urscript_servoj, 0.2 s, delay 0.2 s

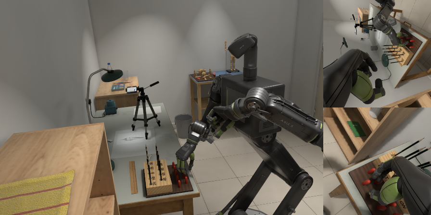R joints 19 12 -49 124 1 -97 35, 370 -8 84, -1 -3 -100, 95 31 -1, 23, tips 15 28 124, 24 66 125, 6 66 125, -10 40 66, -21 39 59. L joints 40 84 -7 122 126 -71 -81, 372 263 401, 65 -18 -74, 28 96 2, 10, tips 18 -29 106, 18 -64 108, 7 -44 74, -10 -40 66, -21 -39 60. Torso joints 412. Base. Camera 788 1033 837, -27 -90 -34, -94 32 -8
servoj([0.3285, 0.2064, -0.8622, 2.1670, 0.0206, -1.7000, 0.6095]) # right
rq_move(193) # right
set_thumb([0.015, 0.028, 0.124]) # right
set_index([0.024, 0.066, 0.125]) # right
set_middle([0.006, 0.066, 0.125]) # right
set_ring([-0.010, 0.040, 0.066]) # right
set_little([-0.021, 0.039, 0.059]) # right
servoj([0.6980, 1.4741, -0.1265, 2.1352, 2.2062, -1.2348, -1.4074]) # left
rq_move(230) # left
set_thumb([0.018, -0.029, 0.106]) # left
set_index([0.018, -0.064, 0.108]) # left
set_middle([0.007, -0.044, 0.074]) # left
set_ring([-0.010, -0.040, 0.066]) # left
set_little([-0.021, -0.039, 0.060]) # left
set_torso([0.412])
set_base([0.000, 0.000, 0.0000])

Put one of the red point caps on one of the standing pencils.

servoj([0.2891, 0.2362, -0.8681, 2.1455, 0.0104, -1.6297, 0.6130]) # right
rq_move(192) # right
set_thumb([0.015, 0.027, 0.124]) # right
set_little([-0.021, 0.039, 0.060]) # right
servoj([0.6961, 1.4754, -0.1257, 2.1345, 2.2075, -1.2340, -1.4093]) # left
rq_move(229) # left
set_index([0.018, -0.064, 0.107]) # left
set_middle([0.006, -0.043, 0.074]) # left
set_base([0.000, 0.000, 0.0001])
